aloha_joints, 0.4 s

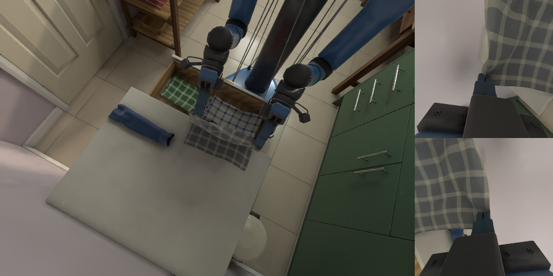R joints -5 4 126 6 -64 -95, 610 -152 978, 90 17 -41, 40 8 91, 2. L joints -25 7 121 -23 -66 -70, 606 60 970, 91 -3 -41, -41 1 -91, 2. Torso joints 587. Base. Camera 845 -52 1521, -30 -6 -95, -45 89 8
[-0.435, 0.125, 2.106, -0.406, -1.143, -1.217, 0.02, -0.080, 0.075, 2.197, 0.105, -1.123, -1.661, 0.02, 0.587, 0.000, 0.000, 0.000]

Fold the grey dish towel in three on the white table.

[-0.383, 0.188, 1.988, -0.351, -1.126, -1.251, 0.00, -0.091, 0.151, 2.060, 0.091, -1.112, -1.657, 0.00, 0.587, 0.000, 0.000, 0.000]
